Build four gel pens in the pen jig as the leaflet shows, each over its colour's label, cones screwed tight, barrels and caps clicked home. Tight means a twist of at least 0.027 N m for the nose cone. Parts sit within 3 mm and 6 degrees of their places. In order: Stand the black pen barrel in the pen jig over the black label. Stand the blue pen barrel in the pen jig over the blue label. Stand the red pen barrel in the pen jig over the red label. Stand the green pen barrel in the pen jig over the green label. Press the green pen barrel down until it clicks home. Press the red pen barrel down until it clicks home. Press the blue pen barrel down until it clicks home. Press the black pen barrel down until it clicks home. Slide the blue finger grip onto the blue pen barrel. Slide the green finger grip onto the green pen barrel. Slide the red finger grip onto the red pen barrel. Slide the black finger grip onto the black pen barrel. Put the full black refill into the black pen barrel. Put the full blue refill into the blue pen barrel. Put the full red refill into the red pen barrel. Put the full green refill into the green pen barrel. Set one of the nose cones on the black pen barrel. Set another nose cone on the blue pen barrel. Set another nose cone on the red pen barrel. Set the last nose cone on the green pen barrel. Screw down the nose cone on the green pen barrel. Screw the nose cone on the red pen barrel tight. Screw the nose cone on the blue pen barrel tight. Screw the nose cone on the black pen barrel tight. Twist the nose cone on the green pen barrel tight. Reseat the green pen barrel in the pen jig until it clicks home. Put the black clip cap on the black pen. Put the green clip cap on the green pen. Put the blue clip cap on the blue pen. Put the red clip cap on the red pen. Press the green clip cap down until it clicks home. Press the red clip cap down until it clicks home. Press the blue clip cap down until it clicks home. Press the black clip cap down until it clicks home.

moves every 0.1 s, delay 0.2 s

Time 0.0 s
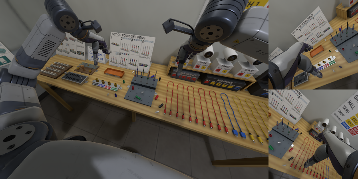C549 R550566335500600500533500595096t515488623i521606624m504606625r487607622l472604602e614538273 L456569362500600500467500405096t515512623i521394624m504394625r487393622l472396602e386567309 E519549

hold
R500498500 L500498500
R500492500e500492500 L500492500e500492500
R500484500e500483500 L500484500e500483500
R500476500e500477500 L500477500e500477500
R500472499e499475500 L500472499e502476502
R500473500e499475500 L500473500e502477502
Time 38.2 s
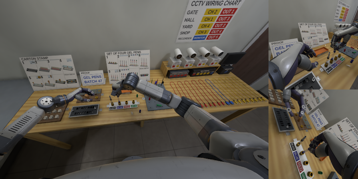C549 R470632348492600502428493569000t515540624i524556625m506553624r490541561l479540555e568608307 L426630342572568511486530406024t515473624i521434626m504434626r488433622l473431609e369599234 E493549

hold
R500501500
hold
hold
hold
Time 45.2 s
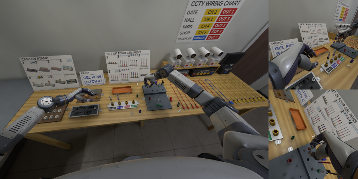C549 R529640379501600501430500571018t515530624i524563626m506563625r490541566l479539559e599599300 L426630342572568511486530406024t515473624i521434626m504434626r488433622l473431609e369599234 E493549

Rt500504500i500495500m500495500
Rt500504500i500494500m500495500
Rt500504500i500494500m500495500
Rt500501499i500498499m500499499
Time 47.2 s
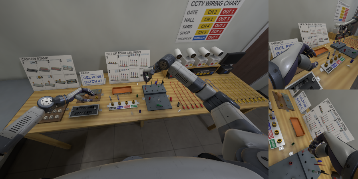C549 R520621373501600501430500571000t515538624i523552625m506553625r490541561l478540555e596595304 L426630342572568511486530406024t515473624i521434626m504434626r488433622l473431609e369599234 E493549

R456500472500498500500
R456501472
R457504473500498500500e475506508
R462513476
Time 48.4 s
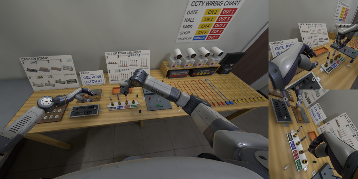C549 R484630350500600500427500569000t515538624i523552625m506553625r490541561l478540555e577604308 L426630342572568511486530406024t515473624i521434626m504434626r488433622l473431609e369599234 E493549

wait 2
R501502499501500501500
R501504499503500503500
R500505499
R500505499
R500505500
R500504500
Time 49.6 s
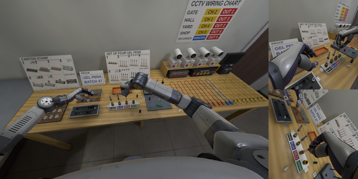C549 R484633350497600503427496568000t515538624i523552625m506553625r490541561l478540555e579606305 L426630342572568511486530406024t515473624i521434626m504434626r488433622l473431609e369599234 E493549

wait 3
R500507500
R500514500
R500515499
R499510500
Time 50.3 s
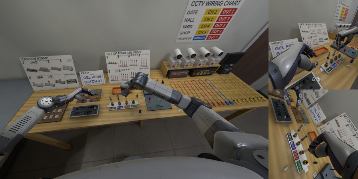C549 R484635350498600503427496568000t515538624i523552625m506553625r490541561l478540555e579607305 L426630342572568511486530406024t515473624i521434626m504434626r488433622l473431609e369599234 E493549

R500505500
R500502500
hold
hold
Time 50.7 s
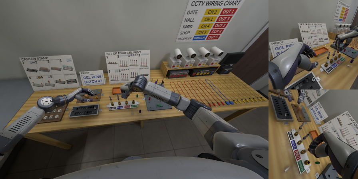C549 R484638350498600503427496568000t515538624i523552625m506553625r490541561l478540555e579609304 L426630342572568511486530406024t515473624i521434626m504434626r488433622l473431609e369599234 E493549

Rt500502499i500499499m500499499
Rt500499500i500499500m500499500
Rt500498500i500502500m500502500
Rt500496500i500504500m500504500
Rt500491500i501512501m500512500r500500501l500500501
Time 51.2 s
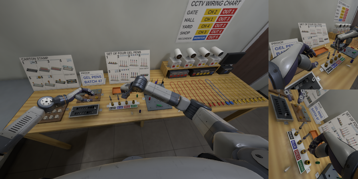C549 R484639350497600503427496568001t515537624i524552626m506553626r490541561l478540555e579609304 L426630342572568511486530406024t515473624i521434626m504434626r488433622l473431609e369599234 E493549

Rt500493500i500514500m500512500r500500502l500500502
Rt500496500i500511499m500510499r500499503
Ri499503499m500502500r500500502l500500502
Ri500498500m500498500r500500502
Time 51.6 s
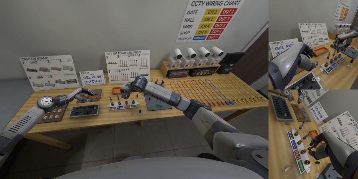C549 R484638350497600503427496568021t515529624i524565626m506565625r490541563l478540557e579609304 L426630342572568511486530406024t515473624i521434626m504434626r488433622l473431609e369599234 E493549

Rr500500502
hold
Rl501499501
hold
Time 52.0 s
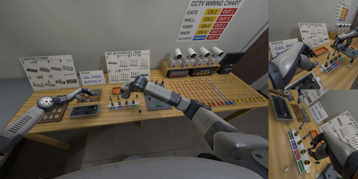C549 R484638350497600503427496568021t515529624i524565625m506565625r490540565l478540558e579609304 L426630342572568511486530406024t515473624i521434626m504434626r488433622l473431609e369599234 E493549

hold
hold
R500485500
R500469500
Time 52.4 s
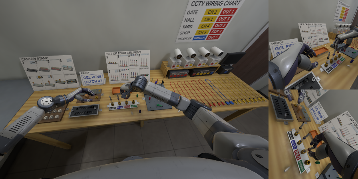C549 R484638350497600503427496568021t515529624i524565625m506565625r490540566l479539559e579609304 L426630342572568511486530406024t515473624i521434626m504434626r488433622l473431609e369599234 E493549

R501456501
R505457502
R521468510
R538484517499501499500
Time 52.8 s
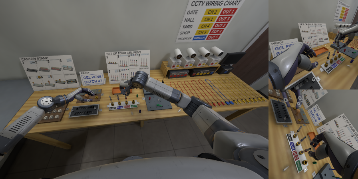C549 R485626350497600503427496569021t515529624i524565625m506565625r490540566l479539559e579603308 L426630342572568511486530406024t515473624i521434626m504434626r488433622l473431609e369599234 E493549

R548496522
R549499523e535488490
R548500522499501500500
R548499522
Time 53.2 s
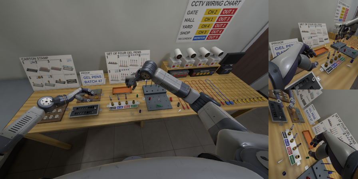C549 R497619356498600502428497569021t515529624i524565625m506565625r490540566l479539559e587599307 L426630342572568511486530406024t515473624i521434626m504434626r488433622l473431609e369599234 E493549

R548501522499501499500
R549501522
R549500523500501499500
R548500522500501499500
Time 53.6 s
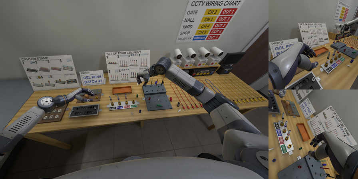C549 R517619365499600501429498570021t515529624i524565625m506565625r490540566l479539559e599595302 L426630342572568511486530406024t515473624i521434626m504434626r488433622l473431609e369599234 E493549

R548502522499501499500
R547506521499501499500
R544514520
R538520517
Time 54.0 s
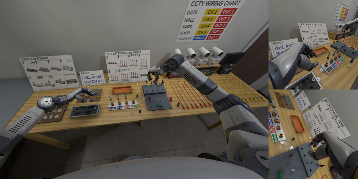C549 R539620375500600500429500571021t515529624i524565625m506565625r490540566l479539559e608591297 L426630342572568511486530406024t515473624i521434626m504434626r488433622l473431609e369599234 E493549

R529520513
R519514509
R508508504
hold
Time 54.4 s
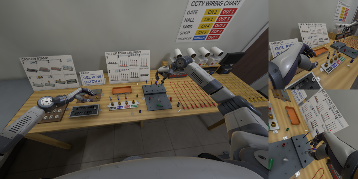C549 R552626381500600500430500571021t515529624i524565625m506565625r490540566l479539559e610592295 L426630342572568511486530406024t515473624i521434626m504434626r488433622l473431609e369599234 E493549

R499500500500501500500
hold
R500500500
hold
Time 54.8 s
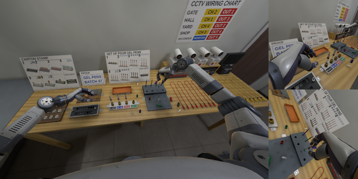C549 R554628382500600500430500572021t515529624i524565625m506565625r490540566l479539559e610592295 L426630342572568511486530406024t515473624i521434626m504434626r488433622l473431609e369599234 E493549

hold
R500509500
R499519500
R499524499500500499500
R500521500
R500517500
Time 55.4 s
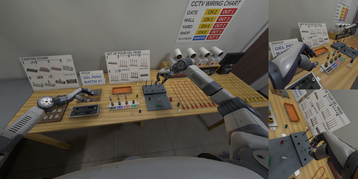C549 R554633382500600500430500572021t515529624i524565625m506565625r490540566l479539559e610594294 L426630342572568511486530406024t515473624i521434626m504434626r488433622l473431609e369599234 E493549

R500512500
R500507500
hold
hold
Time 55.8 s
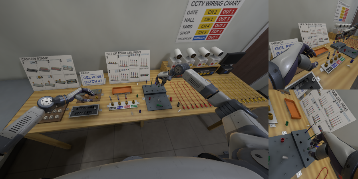C549 R554639382501600500430501572021t515529624i524565625m506565625r490540566l479539559e609596293 L426630342572568511486530406024t515473624i521434626m504434626r488433622l473431609e369599234 E493549

hold
Rt500505500i500495500m500496500
hold
Rt500505500i500495500m500496500
Rt500504500i500495500m501496500
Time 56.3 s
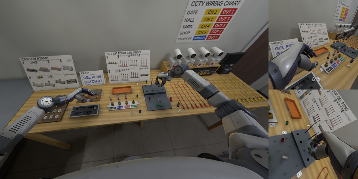C549 R554640382501600500430501572014t515532624i524561625m506562625r490540566l479539559e609596293 L426630342572568511486530406024t515473624i521434626m504434626r488433622l473431609e369599234 E493549

Rt500504500i500495500m501496500
Rt500504500i500495500m500495500
Rt500505500i500495500m500495500
Rt500503500i500495500m500495500
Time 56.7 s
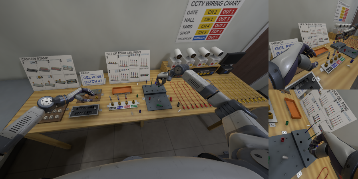C549 R554640382501600500430501572004t515537625i524555626m507557625r490540566l479539559e609596293 L426630342572568511486530406024t515473624i521434626m504434626r488433622l473431609e369599234 E493549

Rt500502499i499498499m500499499
Rt500505498m499499499r500501498l500500499
Rr500500497l500500498
Rt500506499i500497500m500496499l500500497
